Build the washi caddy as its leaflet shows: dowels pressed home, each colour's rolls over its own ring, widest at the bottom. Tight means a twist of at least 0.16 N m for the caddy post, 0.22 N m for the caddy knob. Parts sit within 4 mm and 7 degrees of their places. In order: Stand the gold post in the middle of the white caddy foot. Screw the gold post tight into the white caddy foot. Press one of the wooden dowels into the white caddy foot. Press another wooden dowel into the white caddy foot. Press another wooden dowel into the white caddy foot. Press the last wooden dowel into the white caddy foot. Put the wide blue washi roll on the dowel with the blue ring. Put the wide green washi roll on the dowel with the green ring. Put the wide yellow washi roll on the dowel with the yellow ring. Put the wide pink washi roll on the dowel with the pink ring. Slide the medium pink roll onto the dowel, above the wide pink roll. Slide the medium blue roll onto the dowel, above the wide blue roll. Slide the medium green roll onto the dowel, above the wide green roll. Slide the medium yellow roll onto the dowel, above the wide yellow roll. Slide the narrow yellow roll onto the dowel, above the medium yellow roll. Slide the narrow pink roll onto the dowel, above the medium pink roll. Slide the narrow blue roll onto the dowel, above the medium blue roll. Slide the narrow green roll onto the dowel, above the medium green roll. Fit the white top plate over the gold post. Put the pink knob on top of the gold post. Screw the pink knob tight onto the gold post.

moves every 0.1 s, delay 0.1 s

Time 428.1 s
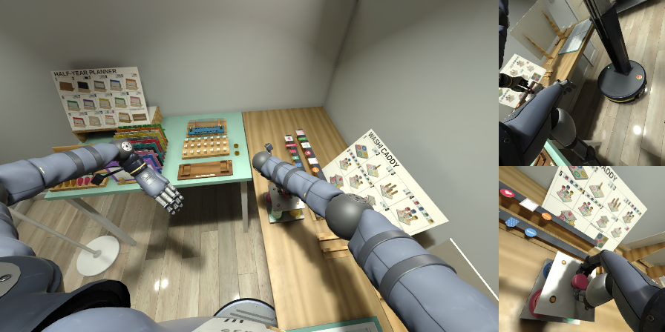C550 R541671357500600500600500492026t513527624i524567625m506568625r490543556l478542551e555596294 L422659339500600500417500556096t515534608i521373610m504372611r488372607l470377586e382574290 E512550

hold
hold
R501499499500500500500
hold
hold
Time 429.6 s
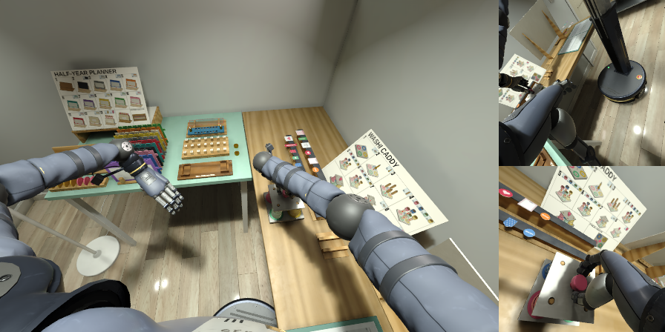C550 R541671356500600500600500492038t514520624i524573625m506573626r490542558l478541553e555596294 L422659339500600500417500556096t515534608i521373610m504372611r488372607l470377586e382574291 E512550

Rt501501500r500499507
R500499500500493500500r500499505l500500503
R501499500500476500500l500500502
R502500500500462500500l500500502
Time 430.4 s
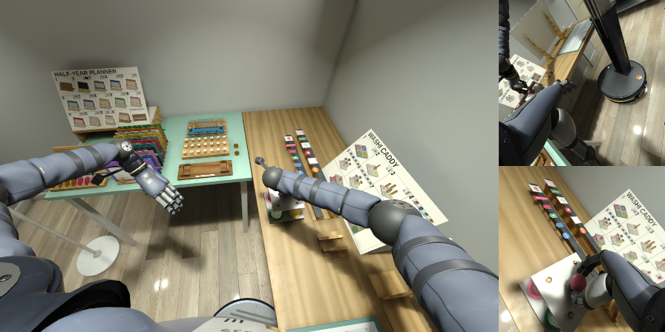C550 R541671356500600500578500563037t515521624i524573625m506573626r490540566l478540559e578596292 L422659339500600500417500556096t515534608i521373610m504372611r488372607l470377586e382574291 E512550

R499499501500453501500
R500499500500453501500t500501500i499500500m500499500
R500500500500453501500t500506499i499498500m500497499r500500499l501500499e531480494
R501499500500458501500t500504500i500496500m500495500r499500500l501500500
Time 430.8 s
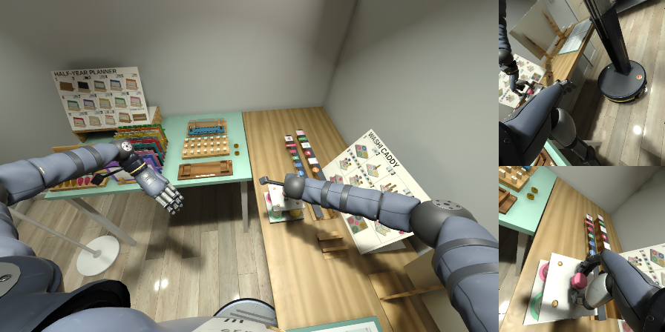C550 R541671356501600500509500600035t515522624i524572625m506572625r490540566l478539559e598588288 L422659339500600500417500556096t515534608i521373610m504372611r488372607l470377586e382574291 E512550

R501499501500475501500t500505500i500496500m500495500
Ri500501500m500495500
Rt500504500i500501500m500501500
R499499500t500504499i500497499m500497499r501500500
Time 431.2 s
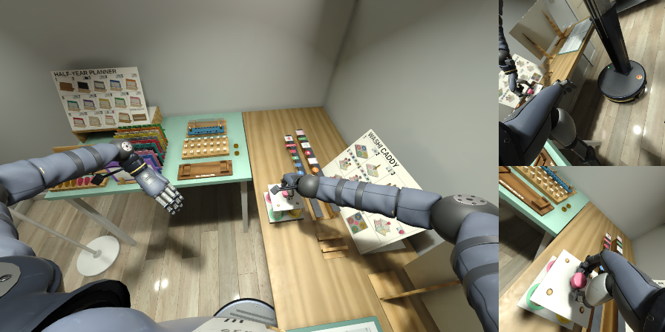C550 R541671356500600500487500599030t515526624i524572625m506568626r489540566l479539559e601585287 L422659339500600500417500556096t515534608i521373610m504372611r488372607l470377586e382574291 E512550

Rt501513497i499492499m500493498r501500497l500500498
R500500500500503500500t502513496i499491498m500491497
R499500500500514500500t502515496i499491499m500491497r500500497l501500497
R499500500500524500500t502517495i499491498m500491497r500500497e488511502
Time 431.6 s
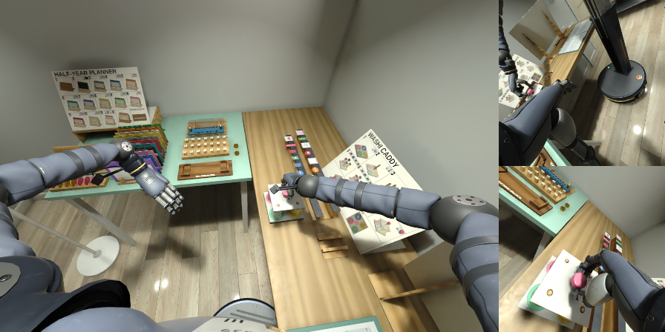C550 R541671356500600500491500600026t514527624i524570625m506568625r490540564l479539558e601585287 L422659339500600500417500556096t515534608i521373610m504372611r488372607l470377586e382574291 E512550

R500500500500529500500t504518494m500490496l501501498
R501500500500531499500t507521494i498491498m499489496r500500497l500500498
R501500500500531499500t509523492i498490497m499487495r500500497l500500498
R501500500500530499500t509524492l500500498e477509506
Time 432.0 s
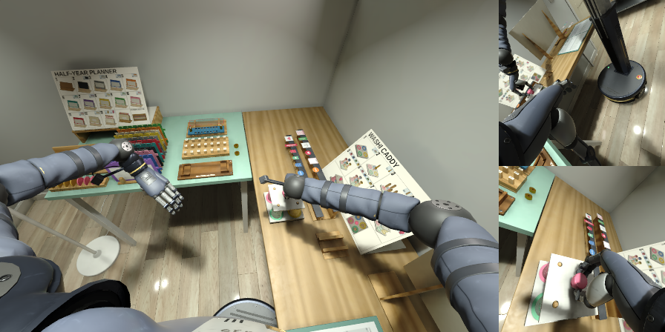C550 R541671356500600500534500594025t511528624i525568625m506568625r491540561l479540555e595591288 L422659339500600500417500556096t515534608i521373610m504372611r488372607l470377586e383574291 E512550

R501500500500530500500t510524492r500501497l500501498
R502499500500531500500t511524492i497490497l500501498
R500499501500530500500
R499499502500527499500t513524492i497489497m500493497r499501499l500501498e472504506
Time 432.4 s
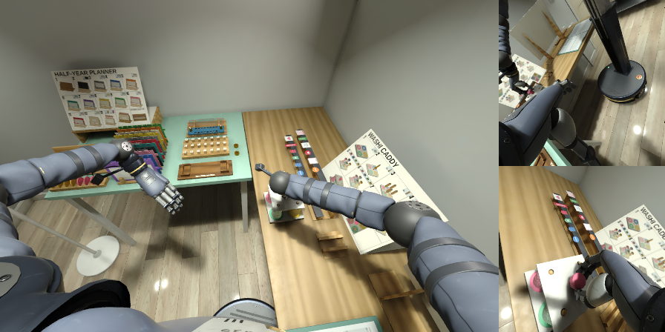C550 R542671356500600500576500566021t509529623i524568625m506562623r491541557l479541552e582596291 L422658339500600500417500556096t515534608i521373610m504372611r488372607l470377586e382574291 E512550

R498499502500516499500
R498499504500505500500t514523492i498489497m500498499r499501499
hold
hold
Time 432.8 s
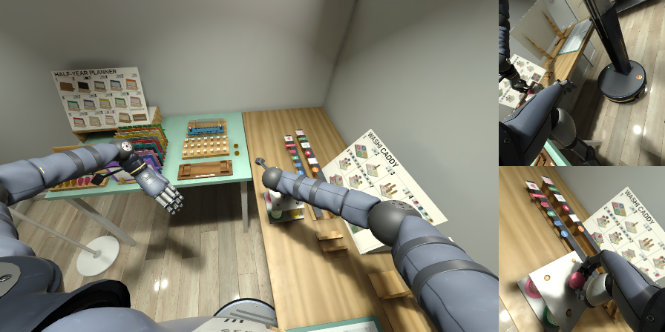C550 R542671356500600499584500554019t509530623i523568625m506561623r490542557l478542551e578597292 L422659339500600500417500556096t515534608i521373610m504372611r488372607l470377586e382574291 E512550

R500501501500500500500t515522492i498488497r500501499
hold
hold
hold
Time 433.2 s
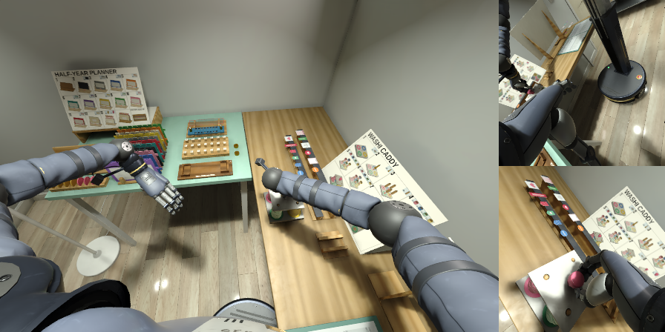C550 R542671355501600499584500554018t511531623i523569625m506560622r490543556l478542551e578597292 L422659339500600500417500556096t515534608i521373610m504372611r488372607l470377586e382574291 E512550

Rt514521492i499486496m500499501
R499500504t509513496i499491498
Rt501502500i500499500m500501500
Rt499499500i499501500m500502499
Rt500498500i500503500m500504499
Rt501497500i500504500m500504500
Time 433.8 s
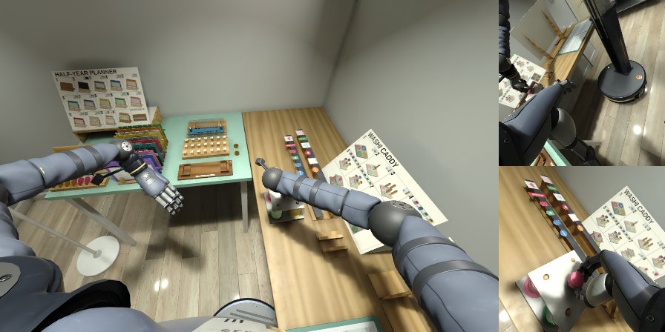C550 R542671355501600499585500553020t510530623i523569625m506560622r490543556l478542551e578597291 L422659339500600500417500556096t515534608i521373610m504372611r488372607l470377586e382574291 E512550

Rt503493500i500507500m500508501r500499501l500499501
Rt505490501i500505500m500510502r500497503
Rt506490501i501501500m500509502r500498506l500498505
R501500500t503495501m500506502
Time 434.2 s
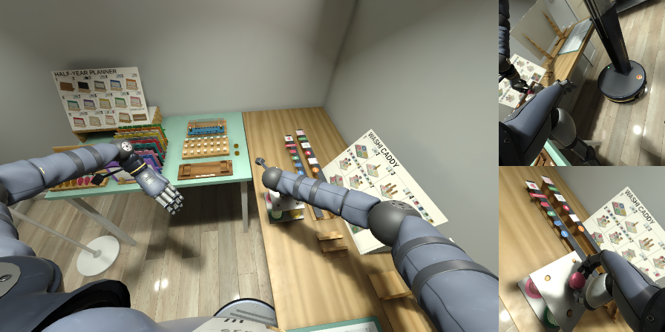C550 R542671355501600499584500554037t513521624i523576625m506569623r490541558l478541552e578597291 L422659339500600500417500556096t515534608i521373610m504372611r488372607l470377586e382574291 E512550

Rm500504501r500500503
Rt500501500r500500502l501499503 L501500500
Rr500500502l501499503
Rr500500502
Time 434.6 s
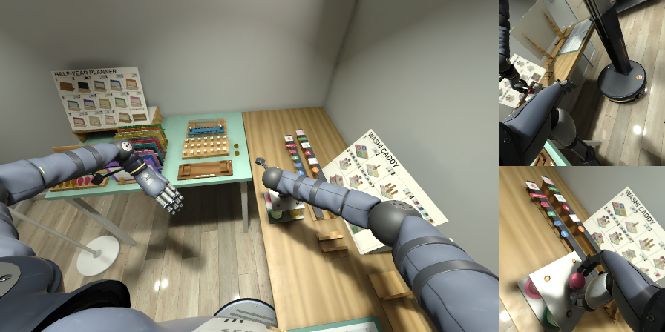C550 R542671355500600499584500554042t515518624i524574625m506574625r490540562l478539556e578597291 L422659339500600500417500556096t515534608i521373610m504372611r488372607l470377586e382574291 E512550

R499500500r500500502
Rr500500502l500501501
R499499501t500501500r500500502
R496498506t500509499i499496499m500497499r500501500l500501500
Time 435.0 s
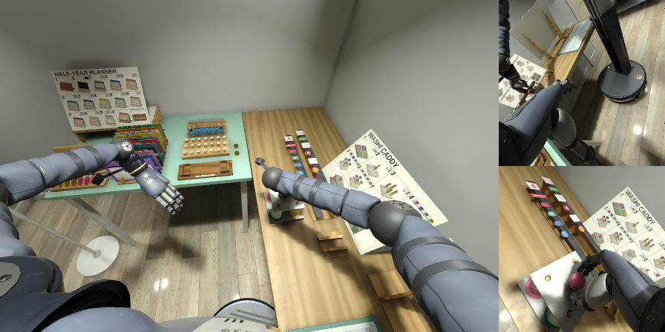C550 R542671356500600499584500554041t515518624i524574625m506575625r490540565l479539559e578597291 L422659339500600500417500556096t515534608i521373610m504372611r488372607l470377586e383574291 E512550

R495498508501500501500t500501500i500499500m501500500r500500501l500500501
R496499505t500510498i499495499m500495499r500500499l501500499 L499500500
Rt500500501i500501501m500501501r500500501l501500501
Rt500508499i500497500m500497500r500500499l501500499
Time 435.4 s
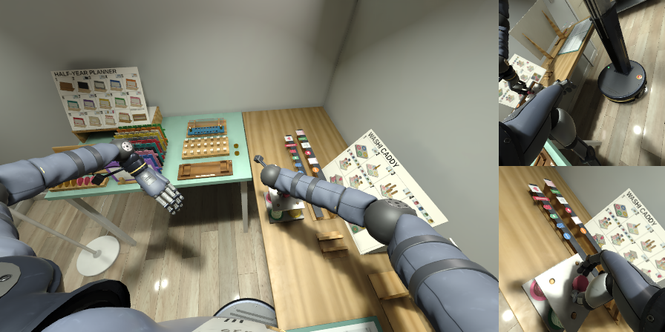C550 R540671358500600500584500554035t515523624i523572625m506573624r490540566l478539559e576597292 L422659339500600500417500556096t515534608i521373610m504372611r488372607l470377586e383574291 E512550

Rt501513497i500495499m500495499r500500497l500500497
Rt502523493i499488497m500489497l500500497
Rt502523493m500490497r500500497
Rt502522493i499492498m499488496r500500497l501501498
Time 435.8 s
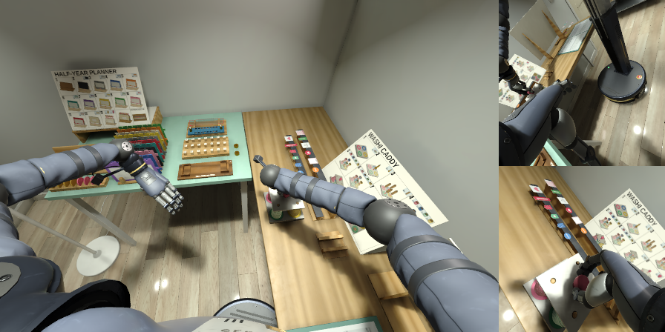C550 R540671358499600500584500554025t516528623i523566624m506570624r490540563l479539557e575597292 L422659339500600500417500556096t515534608i521373610m504372611r488372607l470377586e383574291 E512550

R502499501500504499500t502522493l501501498
R503499501500514500500i499492498m499487496r500500497l501501498
R503500500500522500500t502523492r500501497l500500498
R502500500500526499500l500500498
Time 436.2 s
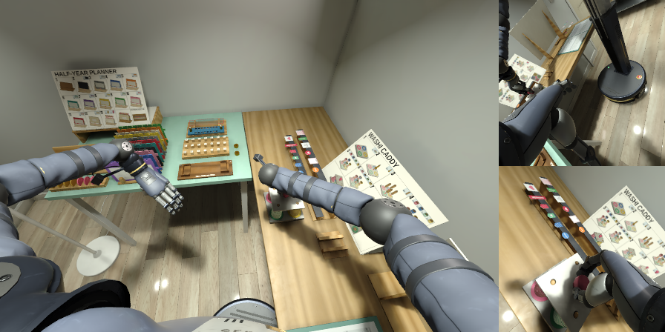C550 R540670358499600500589500547024t514528624i523564624m506570624r490540560l479540554e573597292 L422659339500600500417500556096t515534608i521373610m504372611r488372607l470377586e382574291 E512550

R503500499500527499500 L501499500
R504500498500527500500t507523492i499495499r500501498l500501498
R503500497499523500500t509525492i499494499m499484495
R503500496499513500500
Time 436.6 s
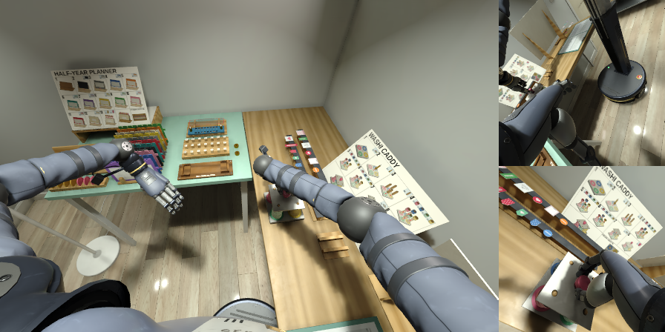C550 R540670358500600501599500511022t510529623i523562623m507570625r490541558l479540552e560597293 L422659339500600500417500556096t515534608i521373610m504372611r488372607l470377586e383574290 E512550

R502500495t511525492r499501499l500501499
L501499498
Rt509525491i499493498m498481494r499501499
R500501496t505523491 L500499498
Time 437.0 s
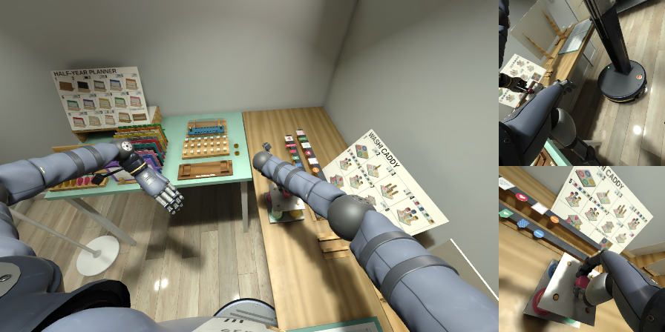C550 R540670358500600500600500501020t516531623i523561624m507570625r490542556l478542551e556596293 L422659339500600500417500556096t515534608i521373610m504372611r488372607l470377586e383574290 E512550

R500499499500500500500
Rt497518494m499481493
Rt495513495i500495499m500486495
Rm500487495
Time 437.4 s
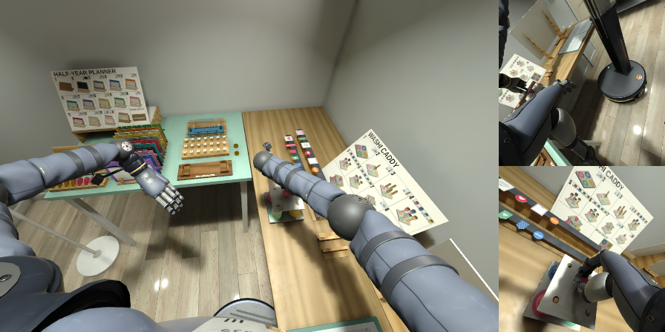C550 R541670359500600501600500501001t524545619i522557623m506566625r490543556l478542551e556596294 L422659339500600500417500556096t515534608i521373610m504372611r488372607l470377586e382574290 E512550

Rt494511496i499494499m500486495
R496500496t495509496i499495498m499486495
R496500495t493499500i500500499m499492497r500499502l501499502
R496501494499501500500t492483504i501511501m500503499r500499503l501499503
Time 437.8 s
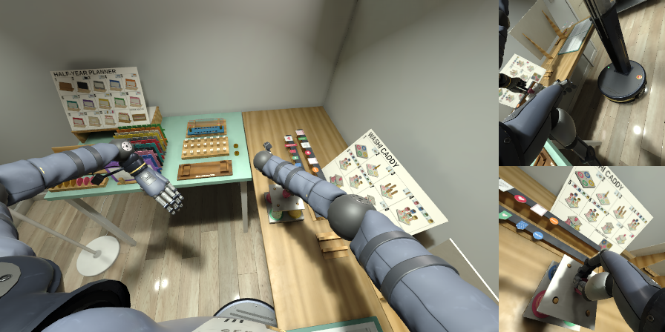C550 R541670359500600501600500501000t524547620i523557624m506565626r490543556l478542551e556596294 L422659339500600500417500556096t515534608i521373610m504372611r488372607l470377586e382574290 E512550

Rt491473505i501516502m500509500r500499506l501498507
R495501494t490471505i501516502m500510500r500499505l500499504
Rt488468504i500509501
Rt489477500m500502500r500500502l500500502
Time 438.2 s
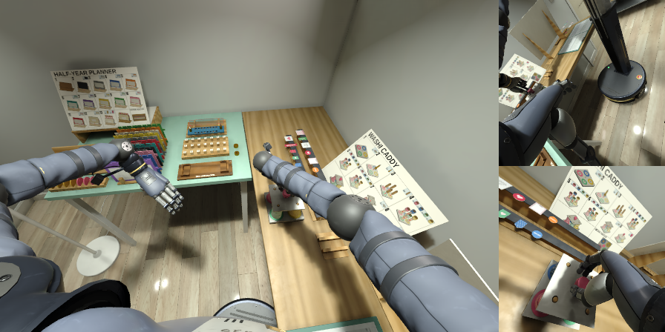C550 R541670358500600500600500500035t518524624i524573625m506574625r490541562l478540556e556596294 L422659339500600500417500556096t515534608i521373610m504372611r488372607l470377586e382574290 E512550

Rt498496500r500500502
Rt502505500
Rr500500502l500500501
Rt502505500r500500502
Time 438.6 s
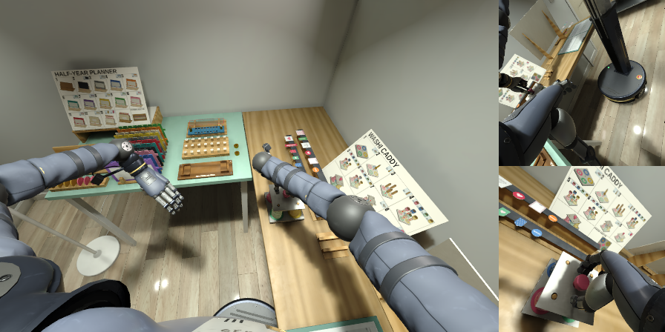C550 R540670358500600500600500500044t514515624i524574626m506575625r490541564l478540558e556596294 L422659339500600500417500556096t515534608i521373610m504372611r488372607l470377586e382574291 E512550

R502500498500496500500
R503500497500488500500r500499501l501499501
R503501498500472500500
R501501499500457501500
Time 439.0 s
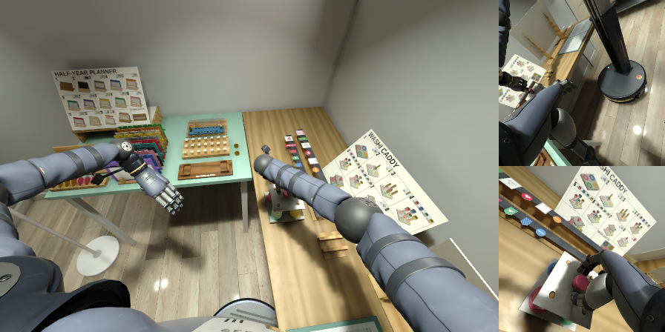C550 R541670358500600500599500513041t515518624i524574626m506575625r490540566l479539559e561597293 L422659339500600500417500556096t515534608i521373610m504372611r488372607l470377586e383574291 E512550

R500501499500451501500e554496492
R500500499500450500500i500499500
R499499499500449500500t501506499i500496499m500497499
R498500499500454501500t500502500i500498500m500498500e541486492
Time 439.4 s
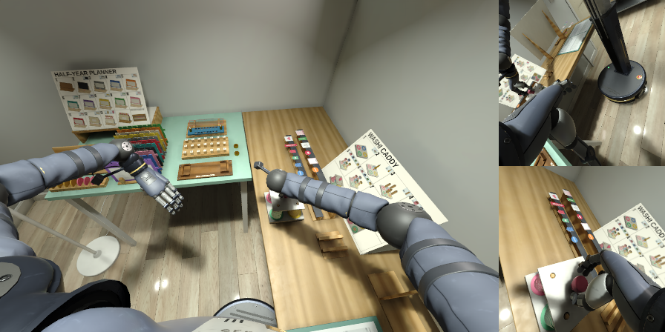C550 R541671357501600500564500577041t515518624i523574626m506575625r490540566l479539559e581597290 L422659339500600500417500556096t515534608i521373610m504372611r488372607l470377586e382574291 E512550

R499500500500473501500t500508499i500496499m500496499r500500499l500500499
R500499500500491501500t500499500i500501500m500500501r500501500l500500501
R500499501l500500501
Rt500497501r500500501l500500501
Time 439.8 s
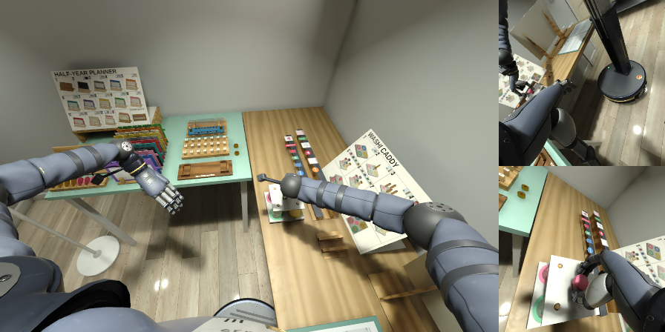C550 R540671357500600500534500594034t515523624i523571625m506572625r490540566l479539559e593593288 L422659339500600500417500556096t515534608i521373610m504372611r488372607l470377586e382574291 E512550

hold
hold
hold
R500500501
R500500501
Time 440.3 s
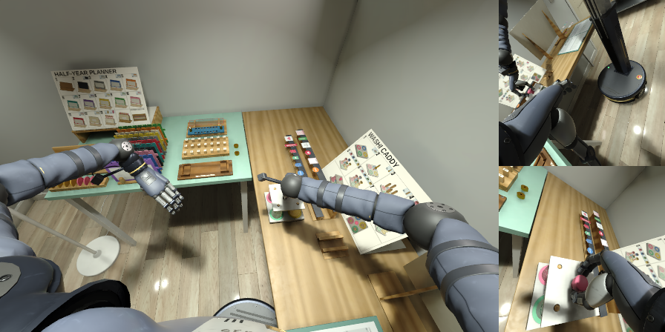C550 R541671357500600500535500594037t515520625i524572625m506573626r490540566l478539560e593593288 L422659339500600500417500556096t515534608i521373610m504372611r488372607l470377586e382574291 E512550

hold
hold
R501500499t500503500i500497501m500497500
R501500498t500507499i500498500m500496499r500500499l500500499
Rt500504500i500498500
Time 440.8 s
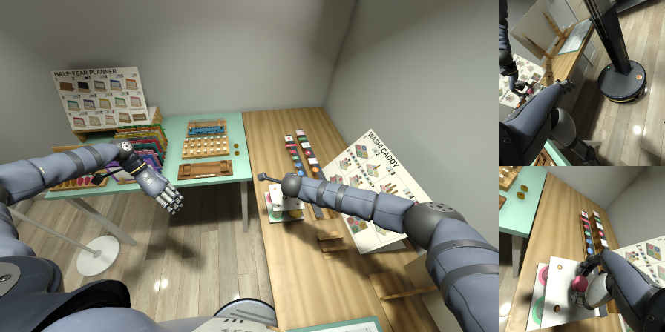C550 R541671357500600500535500594035t515521625i524571626m506571626r490540566l478539560e593593288 L422659339500600500417500556096t515534608i521373610m504372611r488372607l470377586e382574291 E512550

Rt500501500i500494500m500494500
Rt500499500i500496500l501500500
Ri500495500m500498500
Ri500494500m500501500
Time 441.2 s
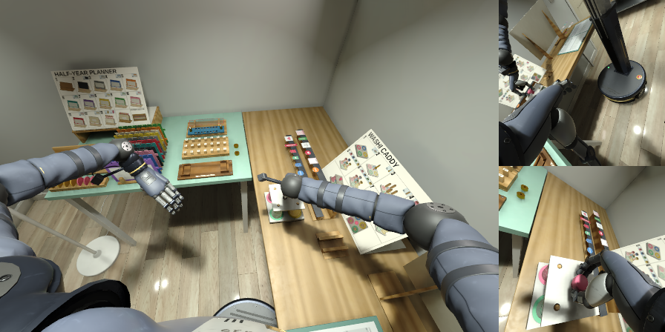C550 R541671357500600500535500594030t515523625i524567626m506567626r490540566l478539559e593593288 L422659339500600500417500556096t515534608i521373610m504372611r488372607l470377586e382574291 E512550

hold
Rt500508499i500497499m500495499
Rt501518496i499493497m500490497r500501498l500500498
Rt502525493i498490496m499488495r500500497
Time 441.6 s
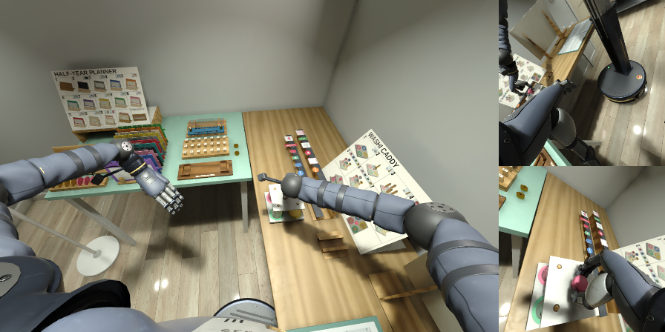C550 R541671357500600500535500594029t515522625i524565626m506567626r490540566l479539559e593593288 L422659339500600500417500556096t515534608i521373610m504372611r488372607l470377586e382574291 E512550

R500500499500502500500t501519495i498491497m499491496l501500497
R500500500500514500500t501519495i498490497m500490496r500500497
R501500500500528500500t502520495m500489496r500500497l501501497
R501500500500534499500t504523494i498489497m500488496e471509506
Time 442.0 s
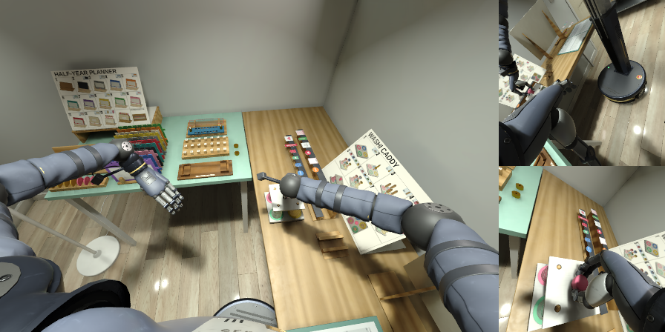C550 R541671357500600500543500590026t514524624i524564625m506566625r490540563l479539557e591594288 L422659339500600500417500556096t515534608i521373610m504372611r488372607l470377586e382574291 E512550

R502500500500535499500t508526492i498488496m499486495r500500497l500500498
R502500499500535500500t511527492m499484494l500500498
R503500498500535500500t514527492r500501497l500500498
R503500498499536500500t516527492l500501498e464501507
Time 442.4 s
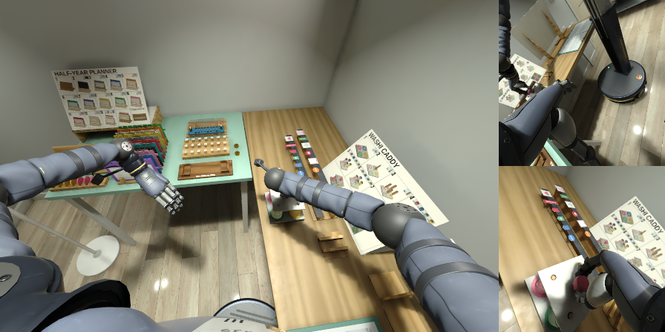C550 R541671357499600501585500553024t506525623i524561625m508567626r490540559l479540553e575599290 L422659339500600500417500556096t515534608i521373610m504372611r488372607l470377586e383574290 E512550

R502500498499534500500
R502500497499521499500t519527491m498483493r500501498l500501499
R501500497500508499500
R501500497500503500500
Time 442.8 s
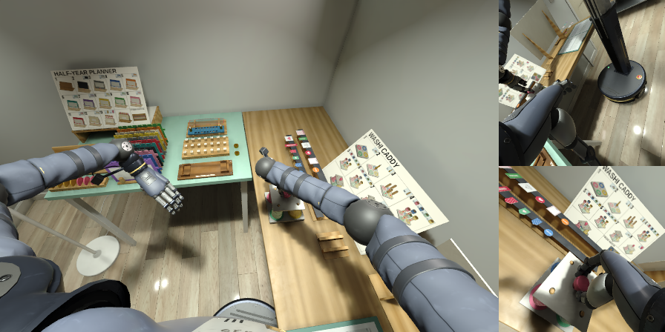C550 R542670357500600500598500519024t508526624i524561624m508568626r490541557l479541552e565598292 L422659339500600500417500556096t515534608i521373610m504372611r488372607l470377586e383574290 E512550

Rt509524492m497481492r499502499l500501499
Rt499517494i498492497m498481492
Rt491513496i499492498m499485495
Rm500488496
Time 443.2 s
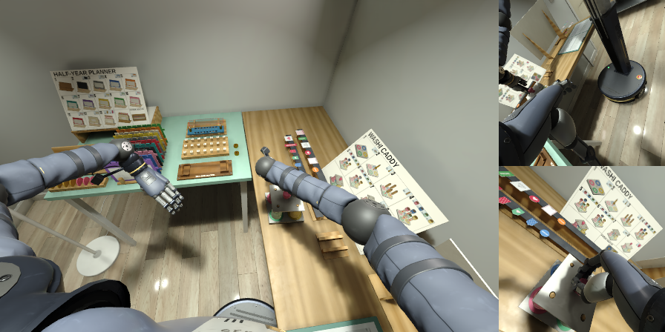C550 R542671357500600500599500516000t527544619i522555622m506561624r490543556l478542551e564598292 L422659339500600500417500556096t515534608i521373610m504372611r488372607l470377586e382574290 E512550

R499499499500500500500t491508497m499487495
Rt492510497i499493498m499485495
Rt492511496i499493498m499486494
Ri499493498m500486494
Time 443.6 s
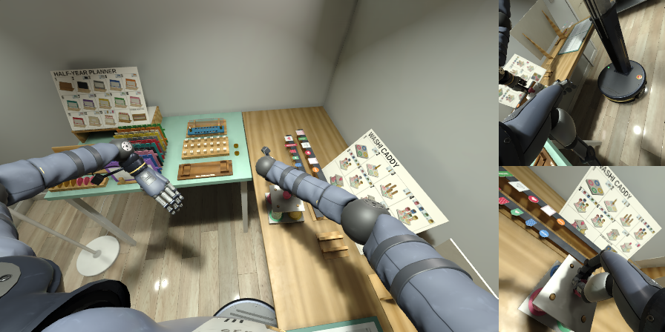C550 R543671357501600500599499515000t526543620i523553623m506560625r490543556l478542551e564598292 L422659339500600500417500556096t515534608i521373610m504372611r488372607l470377586e382574290 E512550

Rt493513495i499492497m500485493
Rt495510496i499494497m500487494r500500501l500500501
Rt493497501i500505501m499498498r500498503l501498502
Rt491480504i501514502m500511500r501497506l501499504
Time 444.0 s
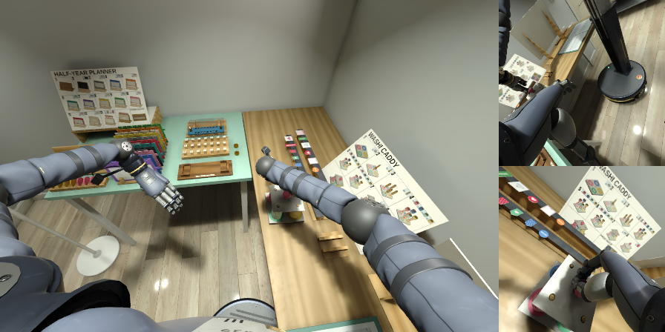C550 R543671357501600500599499515000t526543620i523553623m507560625r490543556l478542551e564598292 L422659339500600500417500556096t515534608i521373610m504372611r488372607l470377586e382574290 E512550

Rt490474504i501518502m500516500r500498508l501498505
Rt488472504i501519501m500517500r500499507
Rt487474502m499509500
Rt489484499m499502500r500500502l500500502
